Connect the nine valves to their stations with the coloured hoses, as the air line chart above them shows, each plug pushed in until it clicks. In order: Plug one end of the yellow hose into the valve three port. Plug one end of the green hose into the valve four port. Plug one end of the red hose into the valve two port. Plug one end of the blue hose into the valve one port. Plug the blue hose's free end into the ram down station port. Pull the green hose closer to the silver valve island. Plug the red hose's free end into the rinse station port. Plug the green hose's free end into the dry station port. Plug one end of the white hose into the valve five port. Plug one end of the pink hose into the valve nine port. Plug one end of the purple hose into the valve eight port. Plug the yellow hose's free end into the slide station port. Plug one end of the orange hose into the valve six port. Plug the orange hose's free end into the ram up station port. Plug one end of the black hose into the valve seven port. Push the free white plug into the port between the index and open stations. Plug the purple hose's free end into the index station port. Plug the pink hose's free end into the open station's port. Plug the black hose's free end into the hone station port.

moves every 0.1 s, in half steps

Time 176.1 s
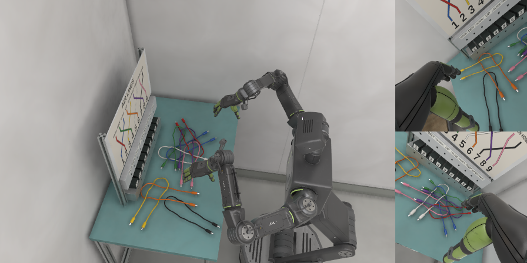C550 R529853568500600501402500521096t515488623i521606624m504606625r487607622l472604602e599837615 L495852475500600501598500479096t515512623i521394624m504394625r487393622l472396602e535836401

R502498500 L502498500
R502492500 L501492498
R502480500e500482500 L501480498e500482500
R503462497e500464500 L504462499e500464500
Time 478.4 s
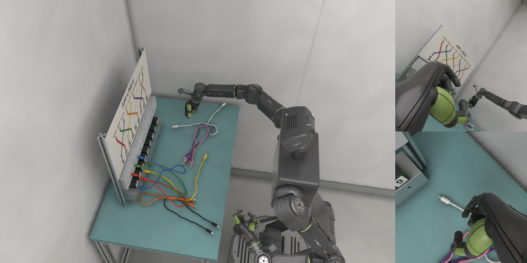C550 R475912617476582447482550585017t517524607i517569607m506544574r490540566l479540559e568853605 L544875446510490599587549496017t517475606i517431608m506456575r490460566l479461559e634894398

R440552536514532520500
R456554527513526516500
R469552518512520512500
R480542512510514508500
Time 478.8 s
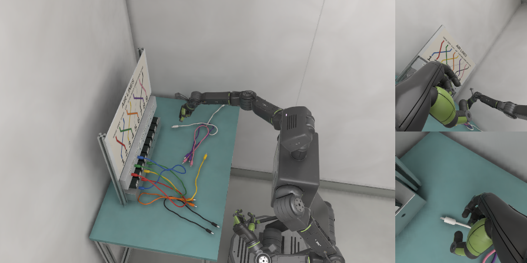C550 R465924623460583460492540591017t517524607i517569607m506544574r490540566l479540559e561859599 L544875446510490599587549496017t517475606i517431608m506456575r490460566l479461559e634894398

R485530507507510507500
R493516503
R498504498502502502500
hold
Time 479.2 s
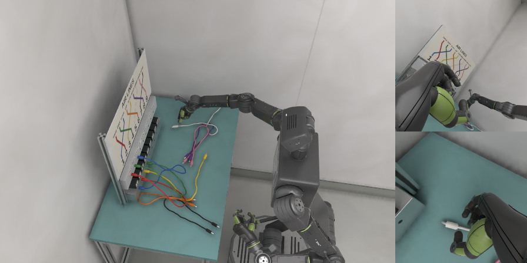C550 R464927624457582463494538592017t517524607i517569607m506544574r490540566l479540559e559861597 L544875446510490599587549496017t517475606i517431608m506456575r490460566l479461559e634894398

hold
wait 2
R502496500
R502496502
hold
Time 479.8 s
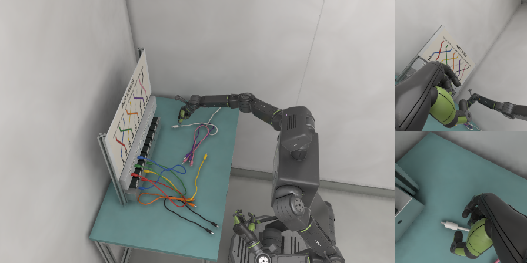C550 R464927624457583464494538592017t517524607i517569607m506544574r490540566l479540559e559861597 L544875446510490599587549496017t517475606i517431608m506456575r490460566l479461559e633894398

hold
hold
R499502494508498500500
R495510493518496501500
R493516493527494501500
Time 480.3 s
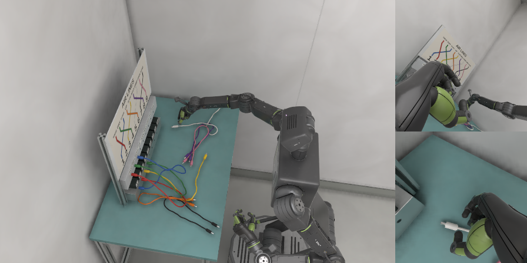C550 R463928624457585469493531595017t517524607i517569607m506544574r490540566l479540559e559862597 L544875446510490599587549496017t517475606i517431608m506456575r490460566l479461559e633894398

R490518490533494504500
R490522490536494505500
R490526490533492504500
R492528491525494503500
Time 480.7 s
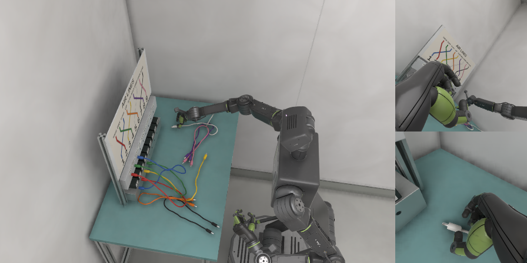C550 R461933623456589486488510599017t517524607i517569607m506544574r490540566l479540559e558864595 L544875446510490599587549496017t517475606i517431608m506456575r490460566l479461559e633894398

R495528493515498503500
R498522498
R500516500
R502506500
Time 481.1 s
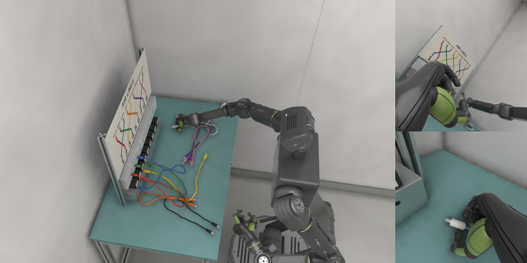C550 R460939623455589493485500599017t517524607i517569607m506544574r490540566l479540559e556867592 L544875446510490599587549496017t517475606i517431608m506456575r490460566l479461559e633894398

hold
hold
hold
R502500498t500505500i500496501
R502504498
